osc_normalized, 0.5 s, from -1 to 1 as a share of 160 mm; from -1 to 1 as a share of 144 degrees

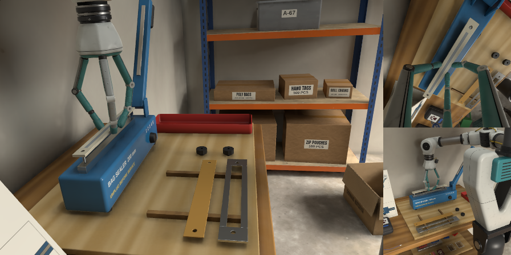R 626 -3 131, 0 0 -100, -100 -2 0, 27, tips 0 -23 200, 17 10 199, -15 9 199. Base. Camera 351 551 349, 18 -91 -36, -98 -17 -6

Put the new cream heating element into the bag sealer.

[-0.002, 0.002, -0.027, 0.000, 0.000, 0.000, 0.86, 0.000, 0.000, 0.000, 0.000, 0.000, 0.000, 0.000, 0.000, 0.000, 0.000, 0.000, 0.000]
